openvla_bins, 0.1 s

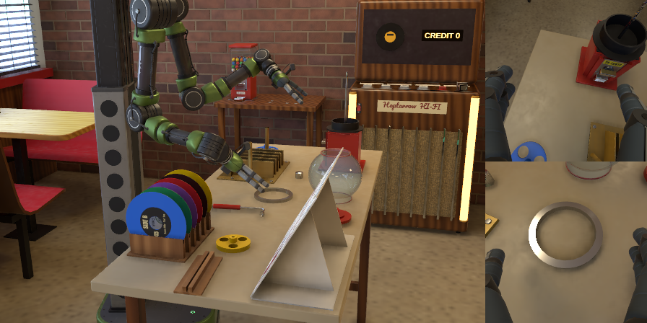R 54 68 1985, 75 59 29, 20 21 -96, 126, tips 0 -85 140, 12 84 141, -12 84 141. L 245 -265 2419, 75 66 8, -15 28 -95, 126, tips 0 74 145, 12 -72 147, -12 -72 147. Base. Camera 690, -2 -96 -28

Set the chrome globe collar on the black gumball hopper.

131 130 129 128 128 128 255 128 128 128 128 128 128 128 128 128 128 128 128 128 128 128 255 128 128 128 128 128 128 128 128 128 128 128 128
